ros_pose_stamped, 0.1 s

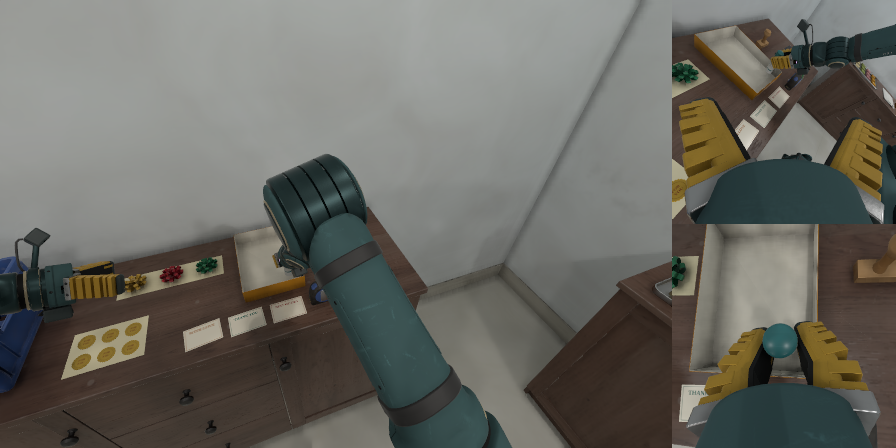R 686 -99 95, 65 11 -75, 16 -99 0, 20. L 578 228 272, 28 -89 -37, -81 -43 41, 87. Camera 90 -28 715, 72 -26 -65, -34 -94 0
right_pose: {position: {x: 0.6860, y: -0.0992, z: 0.0953}, orientation: {x: -0.932, y: -0.074, z: -0.353, w: 0.029}}
right_gripper: {position: 0.0198}
left_pose: {position: {x: 0.5782, y: 0.2279, z: 0.2723}, orientation: {x: 0.760, y: -0.325, z: 0.368, w: 0.424}}
left_gripper: {position: 0.0870}

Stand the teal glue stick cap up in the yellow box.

right_pose: {position: {x: 0.6855, y: -0.0992, z: 0.0898}, orientation: {x: -0.932, y: -0.074, z: -0.354, w: 0.029}}
right_gripper: {position: 0.0066}
left_pose: {position: {x: 0.5781, y: 0.2275, z: 0.2726}, orientation: {x: 0.760, y: -0.326, z: 0.368, w: 0.424}}
